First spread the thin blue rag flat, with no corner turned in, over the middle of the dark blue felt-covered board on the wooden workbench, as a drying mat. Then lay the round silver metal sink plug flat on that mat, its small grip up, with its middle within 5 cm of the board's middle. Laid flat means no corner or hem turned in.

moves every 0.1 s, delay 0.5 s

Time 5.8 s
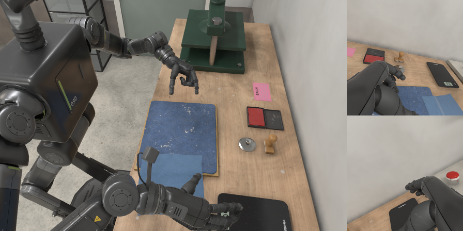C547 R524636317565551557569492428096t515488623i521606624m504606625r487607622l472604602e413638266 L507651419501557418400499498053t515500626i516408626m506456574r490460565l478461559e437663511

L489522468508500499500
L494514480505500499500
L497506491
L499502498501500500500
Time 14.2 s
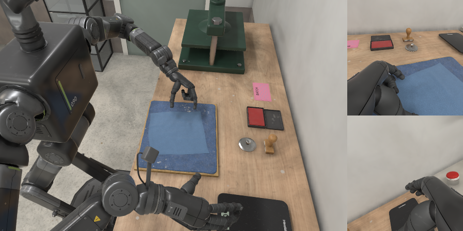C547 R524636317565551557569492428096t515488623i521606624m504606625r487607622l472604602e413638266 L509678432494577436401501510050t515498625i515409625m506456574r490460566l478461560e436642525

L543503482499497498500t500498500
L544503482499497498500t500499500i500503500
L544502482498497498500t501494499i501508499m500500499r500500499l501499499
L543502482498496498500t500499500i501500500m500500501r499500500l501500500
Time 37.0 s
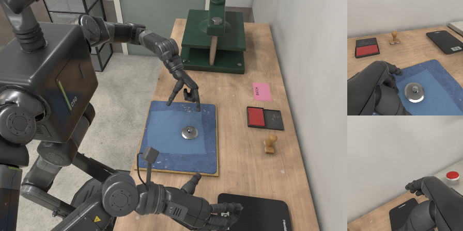C547 R524636317565551557569492428096t515488623i521606624m504606625r487607622l472604602e414638266 L507666420482579441402491519072t515512623i515394624m507457574r490460566l478461559e451645518

hold
hold
hold
hold
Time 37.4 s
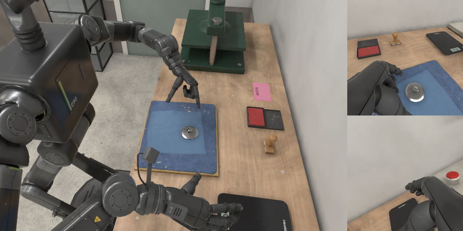C547 R524636317565551557569492428096t515488623i521606624m504606625r487607622l472604602e413638266 L507664421481579441402491519072t515512623i515394623m507457574r490460566l478461559e450643519

hold
hold
hold
hold
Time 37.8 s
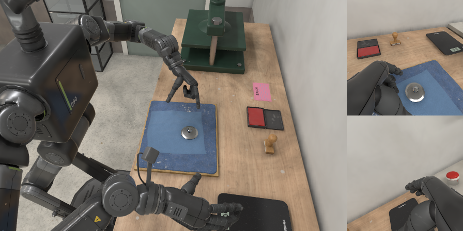C547 R524636317565551557569492428096t515488623i521606624m504606625r487607622l472604602e413638266 L507664421481579441402491519072t515512623i515394623m507457574r490460566l478461559e450643519

hold
hold
hold
hold
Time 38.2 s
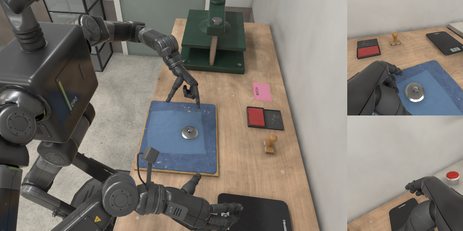C547 R524636317565551557569492428096t515488623i521606624m504606625r487607622l472604602e414638266 L507664421481579441402491519072t515512623i515394623m507457574r490460566l478461559e450643519

done
